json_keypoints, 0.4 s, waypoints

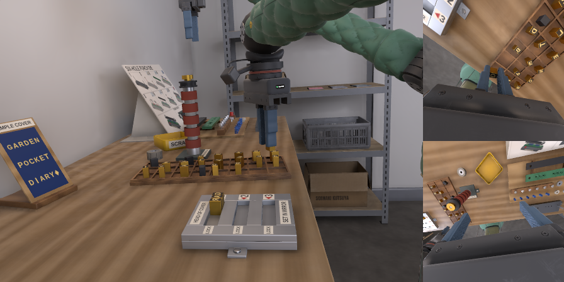R 766 -233 330, 0 0 -100, 0 -100 0, 110. L 577 147 86, 0 0 -100, 42 -91 0, 17. Camera 610 861 234, 11 -97 -20, -99 -10 -7
{"right": {"points": [765.9, -232.6, 449.7, 765.8, -167.6, 329.7, 765.8, -297.6, 329.7]}, "left": {"points": [576.3, 147.3, 205.5, 584.6, 130.4, 85.6, 569.1, 163.8, 85.5]}}

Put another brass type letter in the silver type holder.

{"right": {"points": [766.1, -230.9, 449.7, 766.1, -166.1, 329.6, 766.0, -296.1, 329.8]}, "left": {"points": [626.2, 261.3, 218.3, 633.8, 255.2, 98.3, 618.1, 267.6, 98.4]}}
